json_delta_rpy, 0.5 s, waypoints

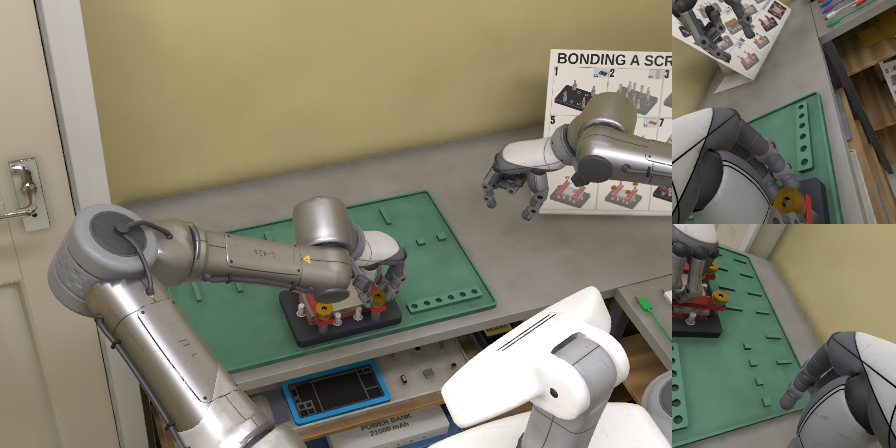R 621 -289 997, 0 0 -100, 71 70 1, 27, tips 14 21 134, 16 80 135, 7 47 80, -11 43 71. L 560 -40 924, 0 -2 -100, -36 93 -1, 17, tips 16 -33 134, 25 -67 136, 5 -67 135, -11 -46 61. Base. Camera -352 408 2049, 67 -27 -69, -33 -94 5

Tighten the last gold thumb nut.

{"right": {"position": {"x": -0.2, "y": -0.7, "z": 0.3}, "rotation": {"roll": 0.0, "pitch": 0.0, "yaw": -0.8}, "grip": 0.25, "thumb": {"thumb_x": 0.5, "thumb_y": 0.0, "thumb_z": 0.0}, "index": {"index_x": -0.2, "index_y": -0.7, "index_z": -0.1}, "middle": {"middle_x": 0.0, "middle_y": 0.2, "middle_z": -0.4}, "ring": {"ring_x": 0.0, "ring_y": 0.0, "ring_z": 0.1}}, "left": {"position": {"x": 1.9, "y": -0.7, "z": 0.0}, "rotation": {"roll": -0.2, "pitch": -0.2, "yaw": -36.9}, "grip": 0.01, "thumb": {"thumb_x": 2.9, "thumb_y": -29.3, "thumb_z": -11.2}, "index": {"index_x": -1.9, "index_y": 18.1, "index_z": -7.0}, "middle": {"middle_x": 0.5, "middle_y": 14.1, "middle_z": -6.1}, "ring": {"ring_x": 0.0, "ring_y": -0.7, "ring_z": -0.2}}, "base": {"forward": 0.2, "left": -0.2, "turn_left": 0.0}}
